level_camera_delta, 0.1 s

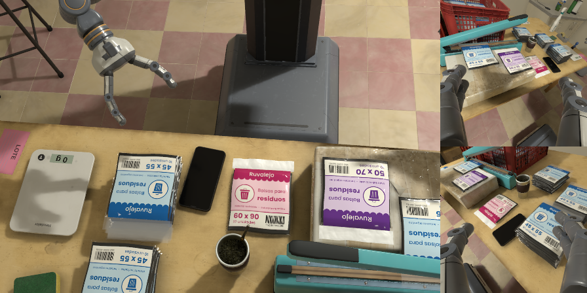R -239 868 567, 55 51 -67, -79 4 -61, 116, tips 0 -67 146, 12 66 147, -12 66 147. L 428 790 590, -62 43 -65, -77 -21 60, 126, tips 0 75 145, 12 -74 147, -12 -74 147. Camera 1900, -8 89 46, 100 9 0

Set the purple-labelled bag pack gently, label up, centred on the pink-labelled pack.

R530505481505505500485t500508499i500490499m500490499 L500500500
